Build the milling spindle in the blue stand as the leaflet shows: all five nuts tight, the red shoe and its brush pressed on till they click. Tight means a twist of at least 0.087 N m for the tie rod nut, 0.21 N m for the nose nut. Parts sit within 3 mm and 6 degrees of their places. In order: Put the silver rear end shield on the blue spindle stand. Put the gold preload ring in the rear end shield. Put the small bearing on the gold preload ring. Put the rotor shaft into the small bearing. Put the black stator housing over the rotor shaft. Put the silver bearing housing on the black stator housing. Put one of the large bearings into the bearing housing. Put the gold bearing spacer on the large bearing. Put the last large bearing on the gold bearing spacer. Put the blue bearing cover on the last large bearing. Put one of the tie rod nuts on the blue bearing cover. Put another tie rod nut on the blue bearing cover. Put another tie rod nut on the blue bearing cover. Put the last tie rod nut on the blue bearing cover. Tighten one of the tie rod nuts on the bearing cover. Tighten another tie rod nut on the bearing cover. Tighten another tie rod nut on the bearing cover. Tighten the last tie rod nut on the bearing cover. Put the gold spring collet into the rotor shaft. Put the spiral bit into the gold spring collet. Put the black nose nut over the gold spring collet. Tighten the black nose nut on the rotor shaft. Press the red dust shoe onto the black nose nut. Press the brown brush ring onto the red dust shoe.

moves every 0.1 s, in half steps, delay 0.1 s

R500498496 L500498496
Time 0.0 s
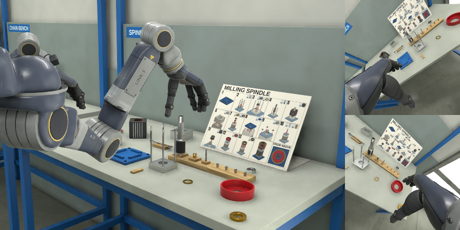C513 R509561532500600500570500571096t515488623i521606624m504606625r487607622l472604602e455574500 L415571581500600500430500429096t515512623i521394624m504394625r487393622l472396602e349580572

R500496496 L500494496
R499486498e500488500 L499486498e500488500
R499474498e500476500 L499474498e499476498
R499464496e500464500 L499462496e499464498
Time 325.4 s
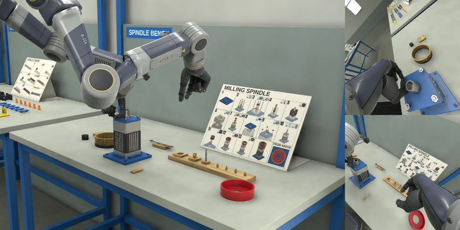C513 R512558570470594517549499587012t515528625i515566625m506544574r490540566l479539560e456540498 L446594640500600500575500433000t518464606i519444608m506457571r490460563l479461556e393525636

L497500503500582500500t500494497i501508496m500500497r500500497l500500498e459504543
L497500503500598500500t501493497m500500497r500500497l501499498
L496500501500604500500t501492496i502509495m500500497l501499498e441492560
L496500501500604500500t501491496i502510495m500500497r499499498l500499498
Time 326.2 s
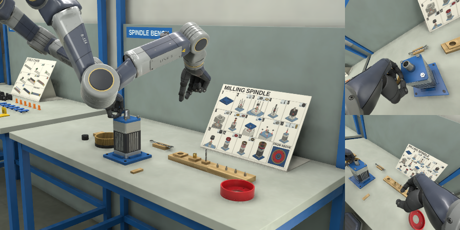C513 R512558571470594517549499587012t515528625i515566625m506544574r490540566l479539560e457540498 L446594641500600501440500420000t518465606i520444608m506456564r490459558l478459552e369517661

L496500500500556500500t500498499i499502499m500500501r500500501l500501500
L496500500500520500500t500501500i499499500r500501501
L496498500500500500500t500503501i500498500
L496496500499486498500t500505501i500496499e509504495
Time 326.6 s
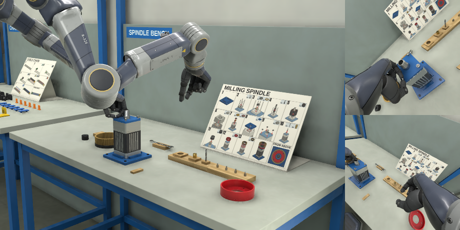C513 R512558570470594517549499587012t515528625i515566625m506544574r490540566l479539560e457540498 L446594641500600501422500437001t518465606i519442608m506456565r490459558l478460552e364513665

L497498499499464498500t500505500
L498498501500440500500t500502499i499497499e533536468
L498498501500416500500i499497500m500501503r500500502l500500502
L499500498500400500500t500499500m500501505r500502503e563546440
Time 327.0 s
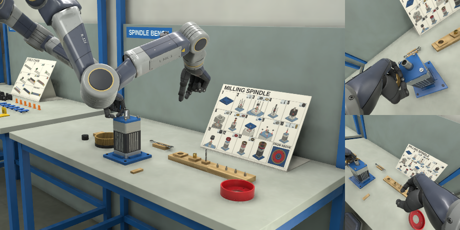C513 R512558571471594517549499587012t515528625i515566625m506544574r490540566l479539560e456540498 L446594641500600500454500411007t518469606i518438607m506456566r490460559l478460553e370520659

L499500496500394500500m500501507r500500506l501501505
L499498496500392500500t500496500i501505500m500500507r500500506l501501506e570528431
L497500497500392500500t500495500i501505500
L497500497500394500500
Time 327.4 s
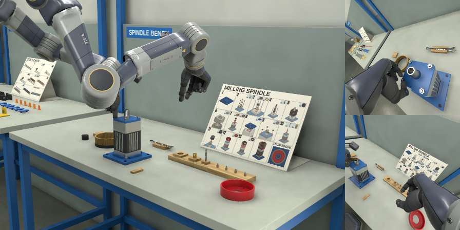C513 R512558570470594517549499587012t515528625i515566625m506544574r490540566l479539560e457540498 L446594640501600500533500406002t518466606i518440608m506457574r490460566l479461559e385526644

L495502498501394502500i500505500e563492440
L497502497501408502500t499504500i500505500
L497500499500448500500t500502500i500501500
L497502499499484498500t501497497i501505496m500500498r500500498l500500498
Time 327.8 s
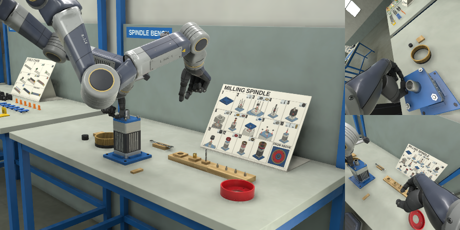C513 R512558570470594517549499587012t515528625i515566625m506544574r490540566l479539560e457540499 L446594639499600500582501443002t517467606i518443608m506457574r490460566l479461560e395525634

L497500499t501491495i502508494m500500497r500500497
Lt501489495i502510494m500500497l501500497
Lm500500497r500500497l501499497
L498498501500512500500t501488495i502512494m500500497r500500497
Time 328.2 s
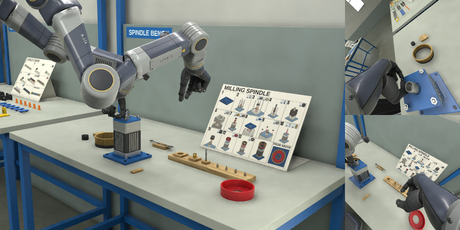C513 R512558571470594517549499587012t515528625i515566625m506544574r490540566l479539560e456540498 L446594639500600500583500444000t518465605i519443607m506457571r490460563l479461557e395525634

L496500501500550500500m500500497r500500497l500500498
L496500501500584500500m500500497r500500497l500500498e460508541
L496500501500596500500
L496500501500598500500i502512493m500500497r500499497l500499498e446498555
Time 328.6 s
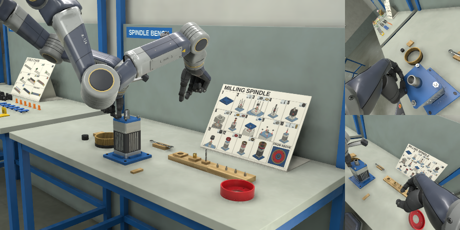C513 R512558570470594517549499587012t515528625i515566625m506544574r490540566l479539560e456540498 L446594640500600500544500410000t516464606i519444608m506457567r490460559l479460554e387527642

L496500501500598500500
L496500501500598500500m500500497l500499498e441480560
L496500501502596499500
L496500501502596499500m500499498r499499499e441460558
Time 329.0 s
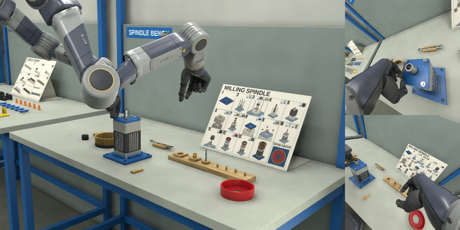C513 R512558570470594517549499587012t515528625i515566625m506544574r490540566l479539560e457540498 L446594640500600500471501404000t517464606i518444608m506456564r490459557l478459552e374523655

L496500501500596500500
L496500501500586500500t502493496i502508495r500499499e454446549
L496500501500552500500t500498499i500502499m500501501r501500500
L496500500498520501500t500501500i500499500r501501501
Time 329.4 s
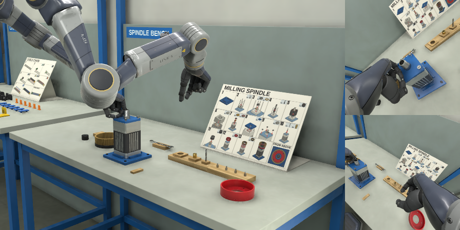C513 R512558571470594517549499587012t515528625i515566625m506544574r490540566l479539560e456540498 L446594641500600501423501436000t518464606i519444608m506456563r490458557l478459552e365513665

L496498500498500501500t499503500i499497500
L496496501500486500500t500505500i500497500
L498496501500464500500i500497500
L498498501499442498500t500502500i500498500e531538469
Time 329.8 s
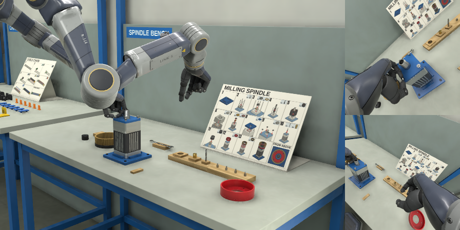C513 R512558570470594517549499587012t515528625i515566625m506544574r490540566l479539560e456540498 L446594641500600500430500429005t517468606i518440608m506457564r491459558l478459552e365515663

L497500499499418498500i499497500m500500504r500501502l500500502
L499498498502402499500m500500506l500501503e562548438
L499500496501396502500m500500506r499499505
L497500497500394500500t501496501i501505500m500500507r499500507l501502506e571526433
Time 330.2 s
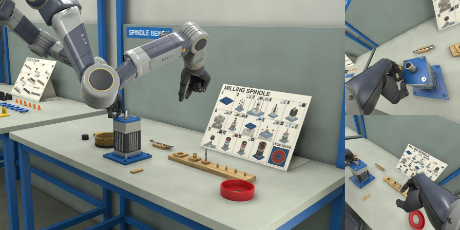C513 R512558570471594517549499587012t515528625i515566625m506544574r490540566l479539560e457540499 L446594640500600500491500400007t517469606i518437608m506457570r491460560l478460554e377525651

L497500497500394500500
L497498497500396500500t500496500i501506499
L497500497500396500500i501506500m500499501e564492442
L497500497501408502500t499501500i500505500
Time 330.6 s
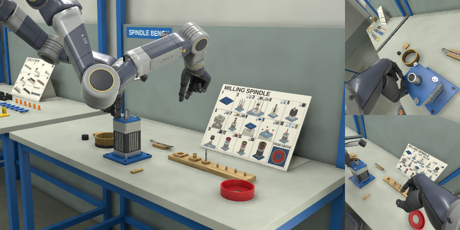C513 R512558570470594517549499587012t515528625i515566625m506544574r490540566l479539560e457540498 L446594640500600500557500418000t518465606i519443608m506457574r490460566l479461559e387528641

L497502499500444500500t500500499i500502498
L497504499500480500500t501495497i501506495m500500497r500499498l500499498
L497502499499500498500t502490495i502510493r500500497l500500497
L497500499499514498500t502490495m500500497
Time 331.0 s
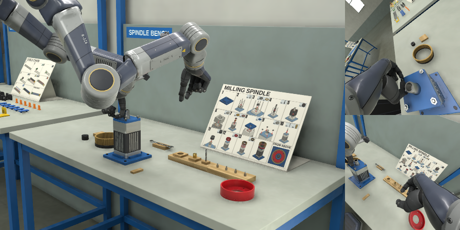C513 R512558571470594517549499587012t515528625i515566625m506544574r490540566l479539560e456540499 L446594640500600500582500443000t517465605i519444607m506456572r490460564l479461557e394525634

L497500499500536500500t502488494i503512493m500500497r500500497l501500498
L498500501500560500500m500500497r500500497l501499498
L496500501500584500500m500500497l501499498e457506544
L497500503500600500500m500500497r500500497l500500498
